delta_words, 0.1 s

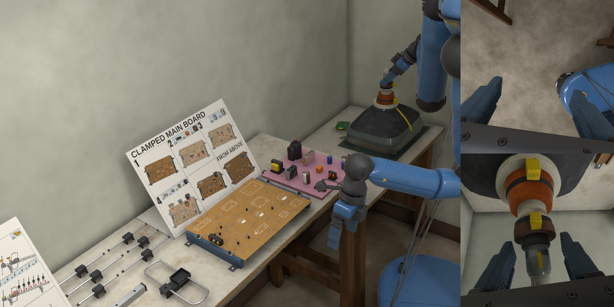R 542 896 1965, -59 75 30, -45 0 -89, 63. L 194 948 1083, -20 98 -1, 63 14 76, 94. Base. Camera 1174, -6 51 86, 99 12 0

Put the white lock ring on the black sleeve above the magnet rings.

R right 2 up 3 near 1 L right 0 B500500500
